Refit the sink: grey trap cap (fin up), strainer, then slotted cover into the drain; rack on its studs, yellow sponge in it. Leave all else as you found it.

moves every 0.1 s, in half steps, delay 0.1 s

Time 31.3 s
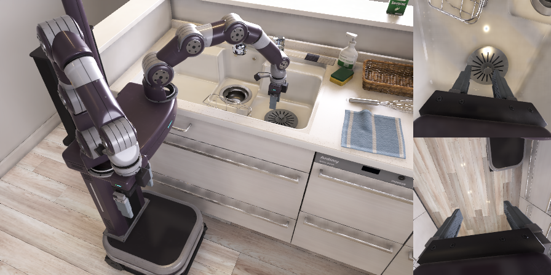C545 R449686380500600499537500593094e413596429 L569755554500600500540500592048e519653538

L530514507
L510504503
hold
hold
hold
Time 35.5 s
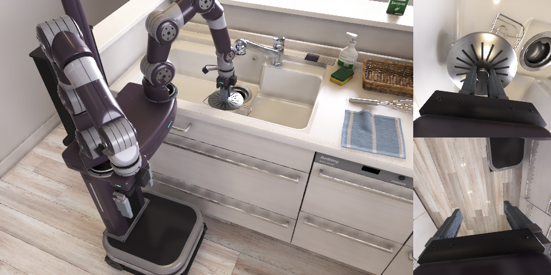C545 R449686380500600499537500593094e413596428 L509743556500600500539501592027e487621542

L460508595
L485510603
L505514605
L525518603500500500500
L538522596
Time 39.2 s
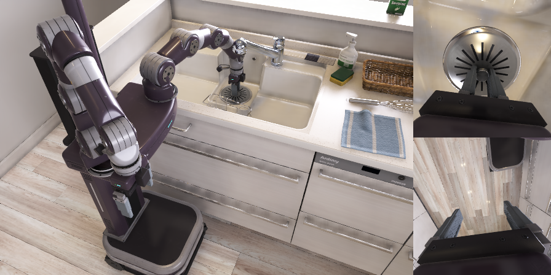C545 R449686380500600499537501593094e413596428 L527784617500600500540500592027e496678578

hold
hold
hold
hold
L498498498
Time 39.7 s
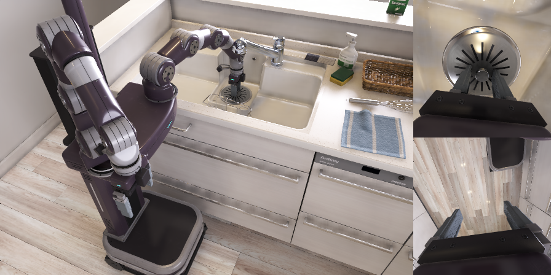C545 R449686380500600499537501593094e413596429 L527784617500600500540500592046e496679578

hold
L498488498
L500472498
L491450491
L478428478500502498500
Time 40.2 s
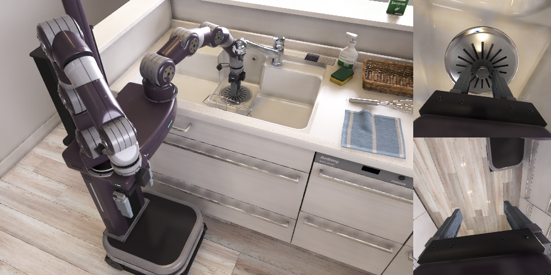C545 R449686380500600499537501593094e413596428 L527781617500600500540500592046e496676577

L461420463502504498500
L446424447502504498500
L439436435502506498494
L436442428502506498500
L438448424502506500500
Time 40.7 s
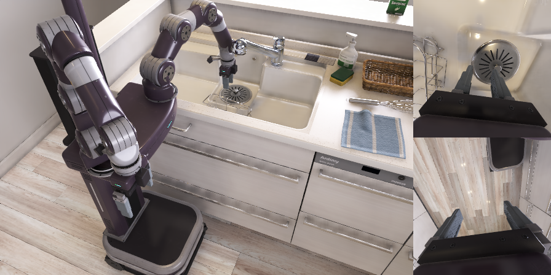C545 R449686380500600499537501593094e413596428 L515762604503600503544496590040e490649572

L443450419502508500500
L449452411500508500490
L460454402498508502500
L476460400496508502500
L491466395494508503500
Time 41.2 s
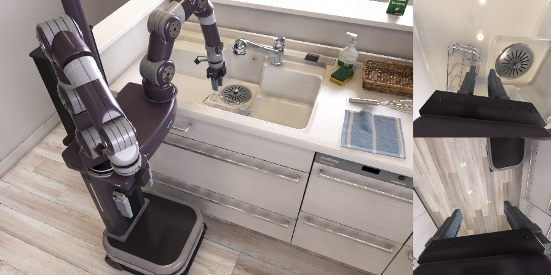C545 R449686380500600499537501593094e413596429 L502748578504600505550494586030e482626555

L507476394494508505500
L525488398494508505500
L531498414494506503500
L525508442496504502500
L515510469
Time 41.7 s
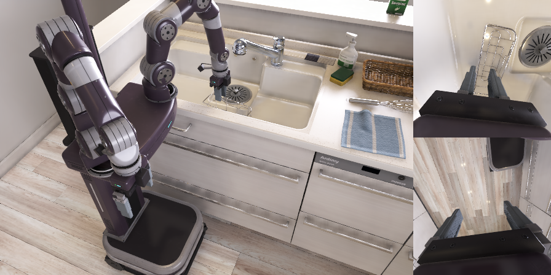C545 R449686380500600499537501593094e413596429 L506745556501600501555499583030e486622543

L507506487
hold
hold
hold
hold
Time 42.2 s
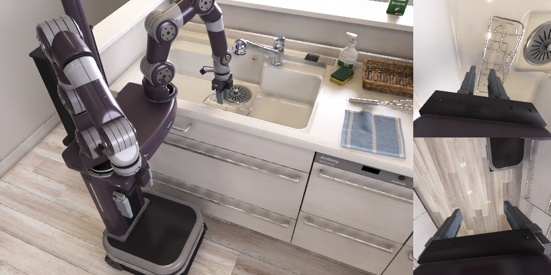C545 R449686380500600499537500593094e413596429 L508746554500600500555499583030e488623542

hold
hold
hold
L500500500
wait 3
L500510500
L500526500
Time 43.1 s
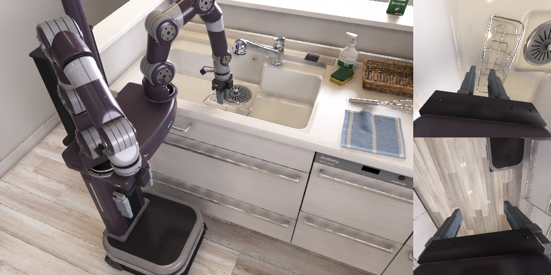C545 R449686380500600499537500593094e413596429 L508747554501600500555499583030e488623542

L500546500
L502564500500498500500
L502568500
L500566500
Re502500500 L498560500e517558511
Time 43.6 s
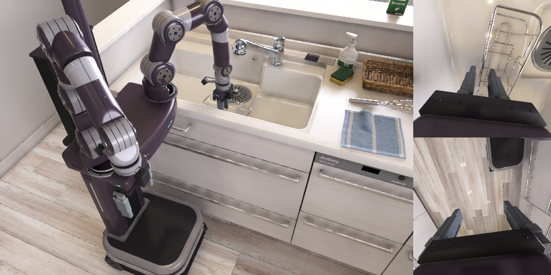C545 R449686380500600499537500593094e413596429 L508762554500600500555500584030e496635546

Re502500500 L498556500e508556505
L498540500e502542502
Re500500500 L498526500e500526500
hold
L500502500
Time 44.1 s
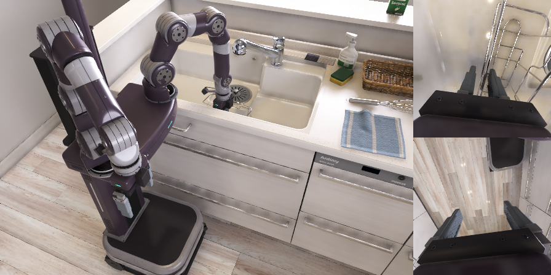C545 R449686380500600499537501593094e413596429 L508774554500600500555500584030e498647548

hold
hold
L498498498500500500470
hold
hold
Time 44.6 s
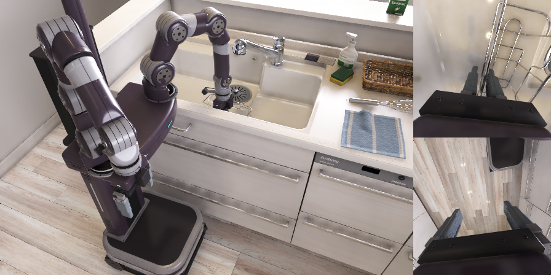C545 R449686380500600499537501593094e413596429 L508774554500600500555500584009e498648548

L500498500
hold
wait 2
L498484500
Re498500500 L498468500e504468502
Re498500500 L498446502e504446504
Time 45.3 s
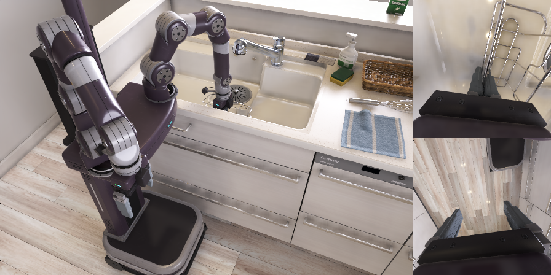C545 R449686380500600499537501593094e413596429 L508772554500600500555500584007e498647548

Re500500502 L494428505502500498500e492432501
Re498500500 L480426524507496491500e469428511
L462436545513492485500e444440517
L451454560517492483500e434460522
L446468564519492484500e439476527
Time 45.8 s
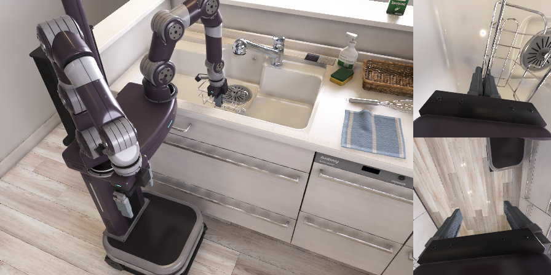C545 R449686380500600499537501593094e413596428 L501754563510599509550487585007e488628551

L458482551517492487500e456490522
L473490534513494493500e475496514
L487496515
hold
hold
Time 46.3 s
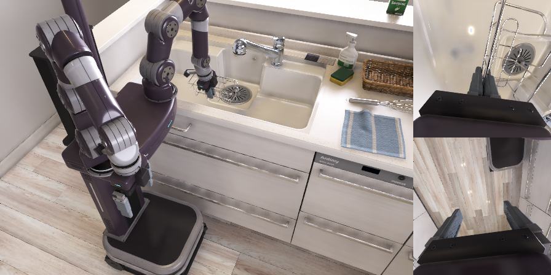C545 R449686380500600499537501593094e413596428 L495752570516597517546477586007e481627555

hold
B504500500
B517500500
B533500500
B544500500
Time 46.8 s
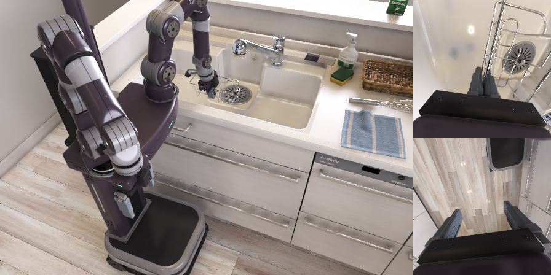C545 R451686379501600499537501593094e416596427 L498752569516597517546477586007e484627554

B548499501
B542499501
B530500500
hold
hold
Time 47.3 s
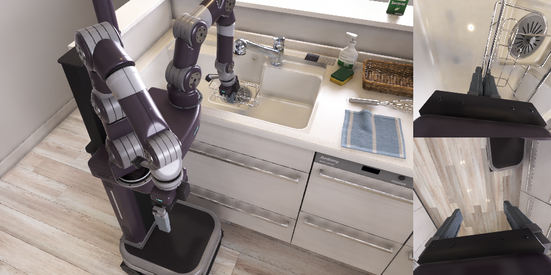C545 R474686369500600500537500593094e436596419 L520752560515597518546477586007e505627546

hold
hold
L506498497502500500500
hold
hold
